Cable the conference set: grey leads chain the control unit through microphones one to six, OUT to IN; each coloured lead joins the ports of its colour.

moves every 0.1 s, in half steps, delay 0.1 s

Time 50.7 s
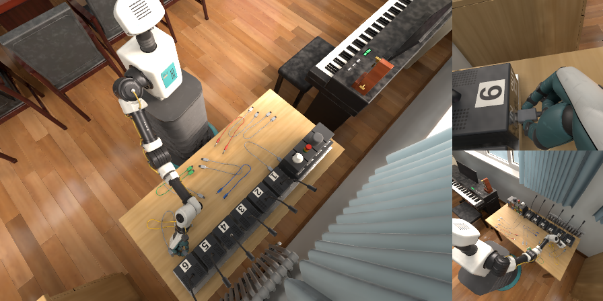C569 R454786230539572442411515458001t505539621i515564626m507545563r490543556l478542551e420749339

R497498500500500500500t501496500i500503500
Rt503492501i500505500m500500502r500499501l500499501
Rt507489502m500501504r501497503l500500503
R496494507497496503500t508492503i500501500m500498507r500498506l500499504
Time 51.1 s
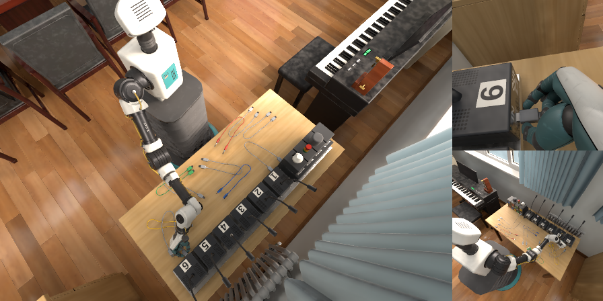C569 R454786229539572443411515458012t508530622i515570626m507546565r490541557l478542552e420749339

R493496510496490504500i500498500m500498508l501498506
R489498511494482508500t503499501r500500503
R487500513494476508500t502500500r500500502l500500502
R486500514491472508500m500500502r500500502l500500502
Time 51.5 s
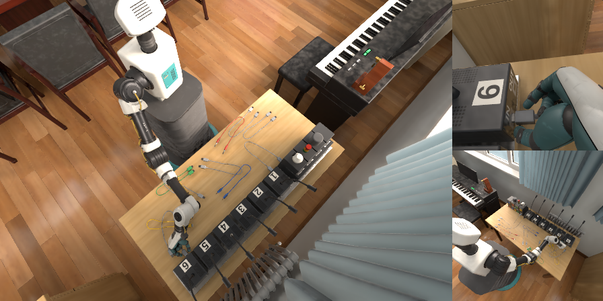C569 R452786231542572444415510449015t514526624i515568626m507543572r490540563l478540558e414752341

R484500515491472508500r500500502
R484500515491474508500r500500502
R487498513491476508500r500500502l501499501
R491500511491480506500
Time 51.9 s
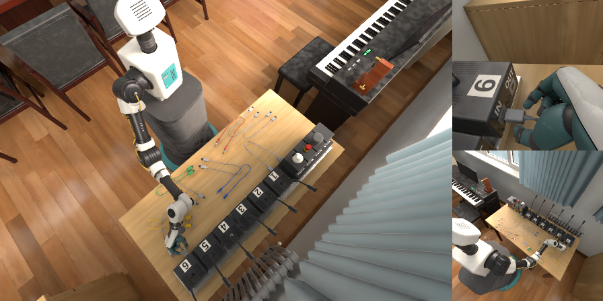C569 R450787233547572448424502435014t515526624i515568626m507543574r490540565l478539560e404756343

R494498508494486503500
hold
hold
hold
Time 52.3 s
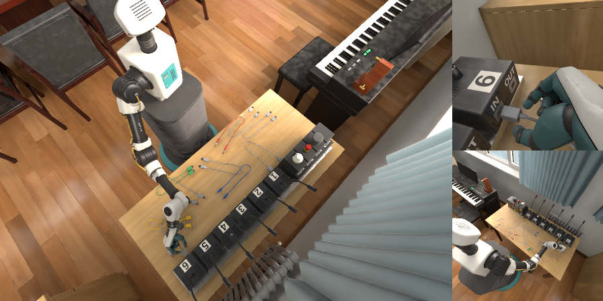C569 R449787234549571450429500430014t515526624i515568626m507543574r490540566l479539560e400757344

Rt500504500i500493499
hold
Rt500504500i500494500
Rt500504500i500496500
Ri500496500
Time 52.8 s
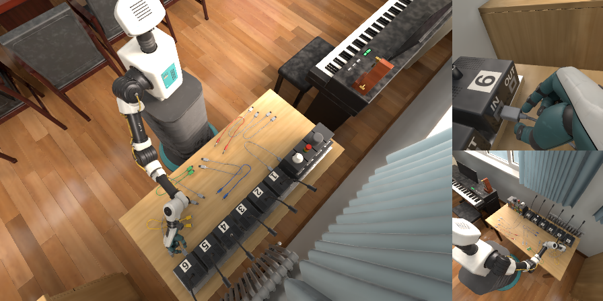C569 R449787234549571450428500430006t515531624i515561626m507543574r490540566l479539560e400757344

Rt500504500i500501500
Rt500504500i500501500
Rt500504500
Rt501501499i501496499l500500499
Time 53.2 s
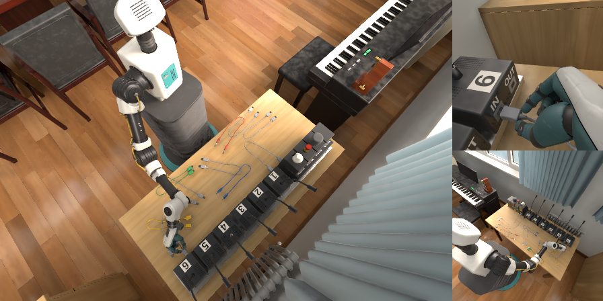C569 R449787234549571450428500430002t515535624i515561626m507543574r490540566l479539560e400757344

R499496501t501505498i501491497m500500498r500501498l500500498
Ri501492498m500500497r500500497l501500497
R503496500500504500500i501495499m500500497r500500497
R507494499500510500500t501505499i501496499m500500497r500500497l501500497
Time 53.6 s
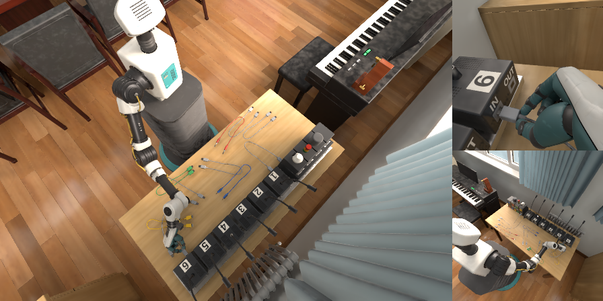C569 R449787234549571449428500431000t515536623i516556625m507543571r490540563l479539557e401757344

R514494494500516500500t501506498i501495498m500500497r500500497
R521494490497520500500t501507498i501493498m500500497r500500497l500500498
R526492489497522500500t502507498i501492497m500500497r500500497l500500498
R528490489499522499500t505507498i502490497m500500497l500501498
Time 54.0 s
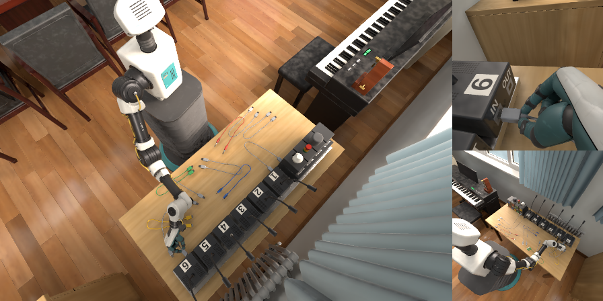C569 R449787233541571443420499440000t512539622i516558625m507544567r490540560l479539554e408756344

R530490487499516499500t504508498i502488496m500500497r500501498l500501498
R528492486t505508498i502487495m500500497r500501498
R527492485497502497500m500501498l500501498
R527492485m500501498r500501499
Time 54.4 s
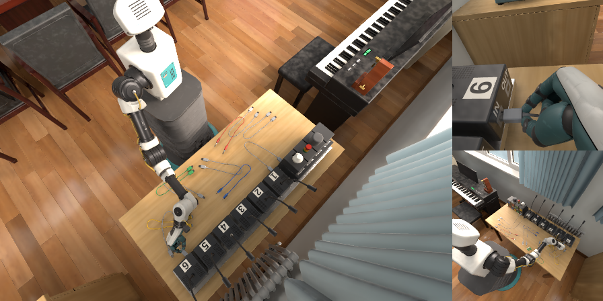C569 R450787233536572441415499448000t509543621i516560625m507544564r490541557l479540552e414754343

R527492485497498497500
hold
Ri503484495r499501499l500501500
hold
hold
